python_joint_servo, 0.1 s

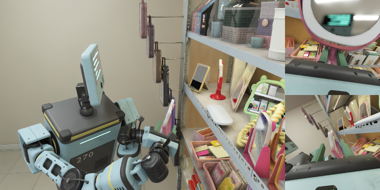R joints 106 -4 -47 46 -29 78 -48, 496 129 1368, -52 83 19, 78 56 -28, 50. L joints 53 -11 -34 138 105 98 9, 426 227 1243, 74 67 0, 67 -74 -2, 25. Torso joints 463. Camera 1012 -448 1795, -70 62 -36, 66 75 -1
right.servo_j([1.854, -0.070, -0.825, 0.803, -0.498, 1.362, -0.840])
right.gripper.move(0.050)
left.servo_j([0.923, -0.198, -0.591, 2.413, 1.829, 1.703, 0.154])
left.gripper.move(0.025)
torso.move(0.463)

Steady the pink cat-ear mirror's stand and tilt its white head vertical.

right.servo_j([1.851, -0.078, -0.829, 0.834, -0.503, 1.327, -0.829])
left.servo_j([0.924, -0.198, -0.591, 2.414, 1.829, 1.702, 0.153])
left.gripper.move(0.000)
